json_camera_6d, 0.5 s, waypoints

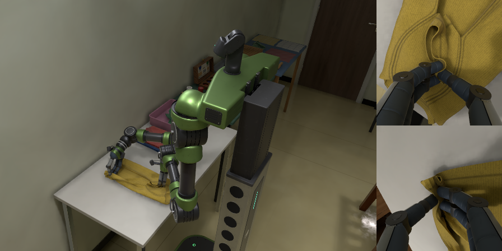R -420 260 1901, -31 94 11, 49 6 87, 0, tips 0 -9 145, 12 5 146, -12 6 146. L -141 310 1856, -20 91 35, 5 -35 94, 0, tips 0 6 145, 12 -3 147, -12 -4 147. Base. Camera 1328, 8 -83 -55
{"right": {"position": [-0.420, 0.260, 1.901], "rotation": [-0.816, -0.325, 0.478, 0.488, 0.056, 0.871], "gripper": 0.000, "thumb": [0.000, -0.009, 0.145], "index": [0.012, 0.005, 0.146], "middle": [-0.012, 0.006, 0.146]}, "left": {"position": [-0.141, 0.310, 1.856], "rotation": [-0.979, -0.204, -0.025, 0.049, -0.349, 0.936], "gripper": 0.000, "thumb": [0.000, 0.006, 0.145], "index": [0.012, -0.003, 0.147], "middle": [-0.012, -0.004, 0.147]}, "base": [0.000, 0.000, 0.000]}

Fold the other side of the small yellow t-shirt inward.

{"right": {"position": [-0.416, 0.254, 1.910], "rotation": [-0.812, -0.339, 0.475, 0.510, -0.017, 0.860], "gripper": 0.000, "thumb": [0.000, 0.014, 0.133], "index": [0.012, -0.012, 0.138], "middle": [-0.012, -0.011, 0.138]}, "left": {"position": [-0.139, 0.307, 1.858], "rotation": [-0.983, -0.182, 0.016, 0.089, -0.402, 0.911], "gripper": 0.000, "thumb": [0.000, -0.016, 0.132], "index": [0.012, 0.016, 0.137], "middle": [-0.012, 0.015, 0.137]}, "base": [0.000, 0.000, 0.000]}
